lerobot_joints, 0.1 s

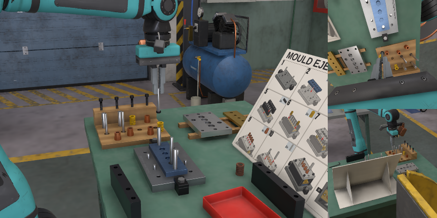R joints -23 -21 119 0 82 -68, 407 148 160, 0 1 -100, -100 -2 0, 6. Camera 171 -744 431, 26 91 -34, 96 -27 -1
{"j1.pos": -23.0, "j2.pos": -21.4, "j3.pos": 118.8, "j4.pos": 0.4, "j5.pos": 82.4, "j6.pos": -67.9, "grip.pos": 6}

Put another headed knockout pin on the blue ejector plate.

{"j1.pos": -13.8, "j2.pos": -24.3, "j3.pos": 119.7, "j4.pos": -0.2, "j5.pos": 84.5, "j6.pos": -77.0, "grip.pos": 0}
